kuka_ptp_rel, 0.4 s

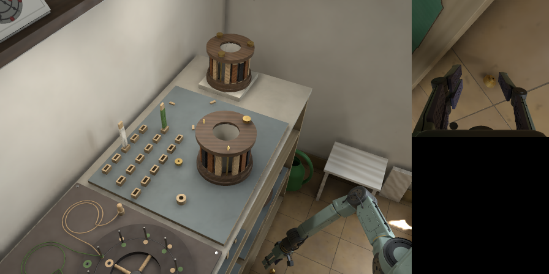R joints 46 80 -138 97 -114 23 -96, 662 53 67, 17 32 -93, -25 -90 -36, 60. Torso joints 231. Base. Camera 175 868 1916, 54 -43 -72, -63 -78 0

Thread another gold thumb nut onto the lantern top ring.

PTP_REL {A1 -3.05, A2 -3.67, A3 5.95, A4 -3.64, A5 4.53, A6 18.73, A7 -36.48}
